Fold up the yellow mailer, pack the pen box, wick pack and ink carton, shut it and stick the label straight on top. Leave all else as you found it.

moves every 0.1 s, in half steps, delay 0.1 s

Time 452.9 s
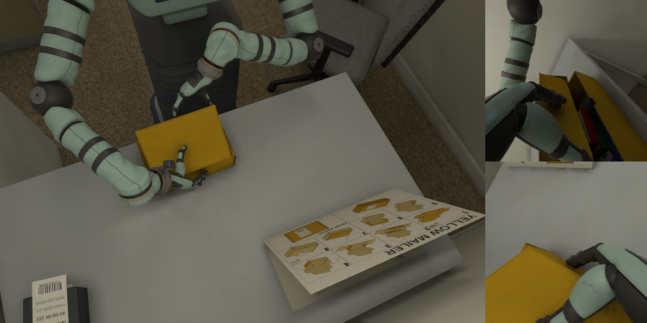C568 R482717336531533589553572455081t513494603i517589604m504592604e401678358 L480707370506594465586513550080t512510603i518412605m504409605e560697421

Rm497492502 Lm496504500
Rm497491502
hold
Rm497490502
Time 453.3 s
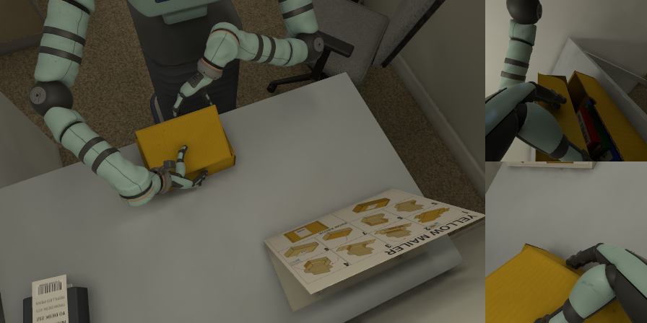C568 R482717336531533589553572455081t514493603i517589604m504592605e401678358 L480707370506594466586512550080t512510603i518412605m503410605e560697421

Rt498501500
Rm497490501
Rm497490501
Rm497490501 Lm498503501
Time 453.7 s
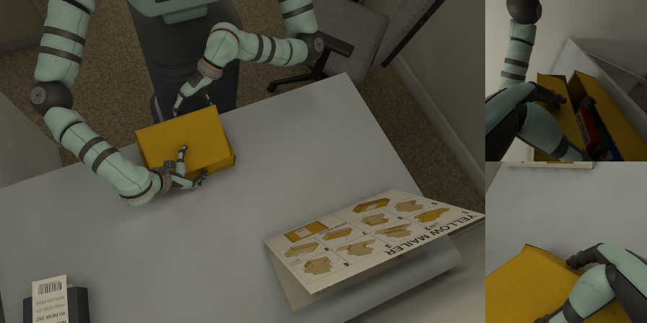C568 R482717336531533589553572455081t514493603i517589604m503591605e401678358 L480707370506594466586512550080t512510603i518412605m502411605e560697421

Rt497501500m498490501
Lm498502501
hold
hold
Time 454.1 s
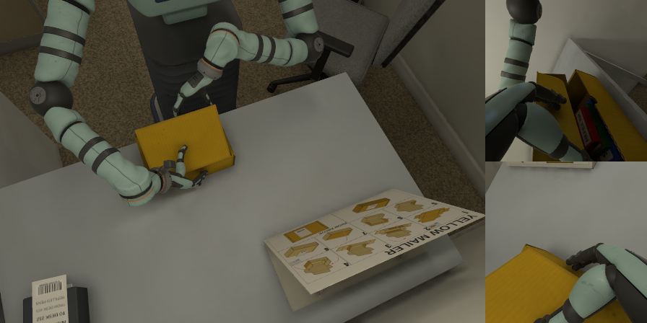C568 R482717336531533589553572455081t514493603i517589604m502590605e401678358 L480707370506594466586512550080t512510603i518412605m503411605e560697421

Rm499490501 Lm499501501
hold
Rt496502501
Rm500491502
Rt496502500 Lm498501500
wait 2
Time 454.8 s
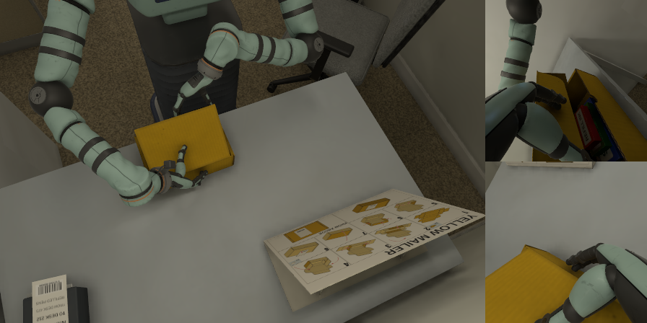C568 R482717336531533589552572455081t513493603i517589604m503589606e401678358 L480707370507594466586512550080t512510603i518412605m504411605e560697421

Rm500492501
Lm498500500
hold
Rm500492501
hold
Rm501493501
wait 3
Rm500493500
Rm500494500 Lm498500500
Rt496502500
Lm498500499
hold
hold
R502500504490494494500m499495501 L496512506500496500500m498500500
R505502504480490488500 L492526511500494500500
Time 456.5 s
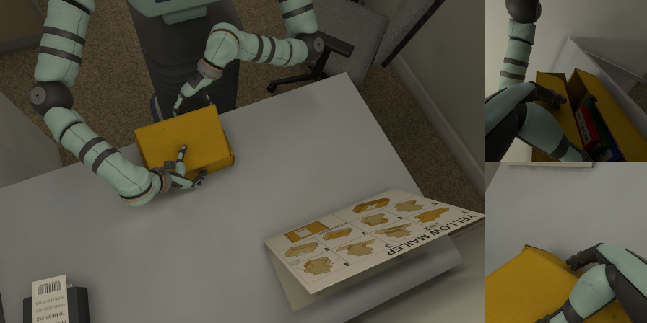C568 R482717336530535589554570454081t513493603i517589604m504587605e401678358 L480709370507594466585512551080t512510603i518412605m503411604e559698421

R505502504477490487500m500497501 L494526510
R503502505483492489500m500499500 L496518509m498499501
R503502505486494491500m500501500 L498512505500498500500
R502504504489496492500m500504499 L498510505
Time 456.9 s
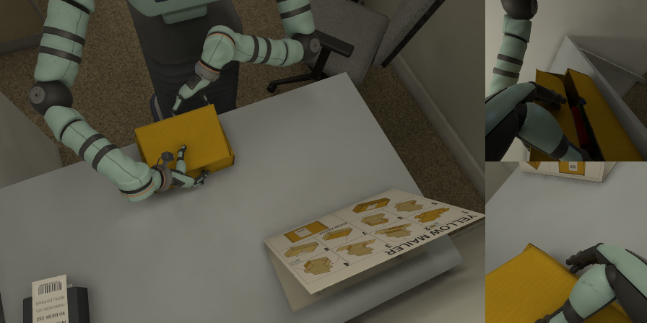C568 R482718337528544586563559449081t514492603i517589604m503585606e399681360 L479713372507594466585512552080t512510603i518412605m503412605e558701424

R500504504489498492500m500505499 L498506505m498498500
R501504506489496492500t495503500 L498504505m498497500
R502504508489496492500t494503500 L499504507
R502504508489496492500t493503500 L501504506
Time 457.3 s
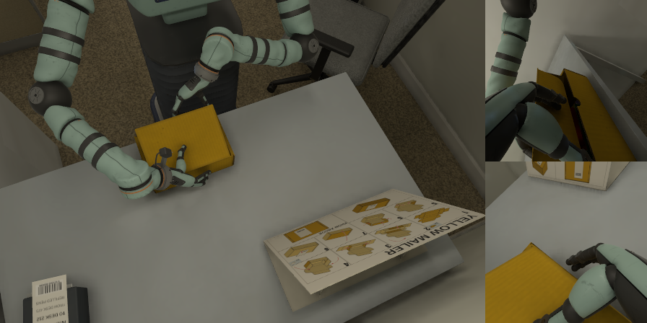C568 R482719337528548583567552447081t515492603i517589604m503589605e398682361 L478715373508594466585512552080t512510603i518412605m503411606e558702425

R502504508488496490500 L500504504m499497499
R501504506489498492500t492503500 L500504504
R501504506493498495500 L500500504
Rt491504500
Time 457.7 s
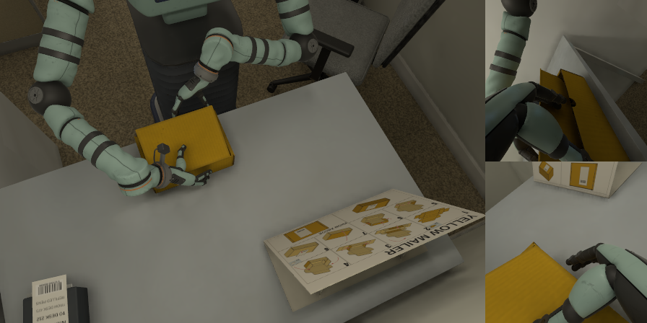C568 R483719338528551581571546446081t515491603i517589604m503589605e397684362 L478717374508594466585512552080t512510603i518412605m504410606e558703426

Lm497498499
Rt491504500
Rt490504500
hold
Lm496498499
Rt489504500
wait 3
Rt489504499 Lm496499500
hold
Rt488504499
Lm496499500
